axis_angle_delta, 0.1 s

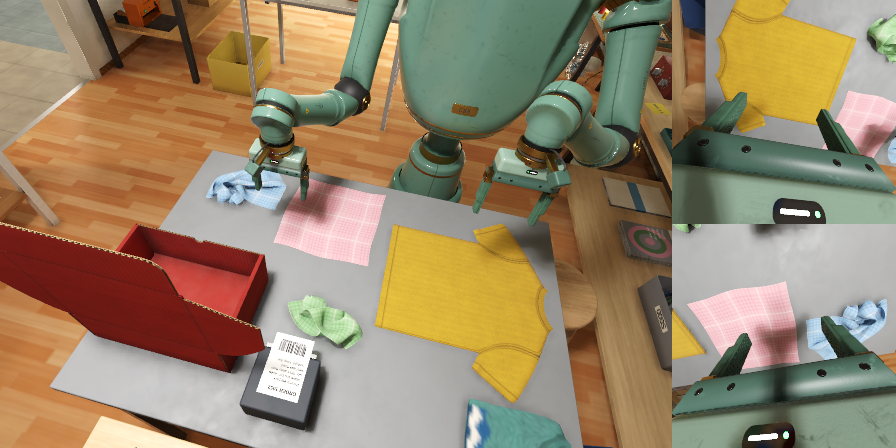R 407 -376 157, 0 0 -100, 0 -100 0, 98. L 420 94 248, 21 -1 -98, 0 -100 1, 98. Base. Camera 959 -156 784, -61 -9 -79, -23 97 6

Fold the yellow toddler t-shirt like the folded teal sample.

right position: -1.0 3.0 -1.1; gripper: 9.0
left position: -1.7 0.9 -1.9; rotation: 0.17 0.99 0.01 1.2; gripper: 9.0
base: 0.0 0.0 0.0
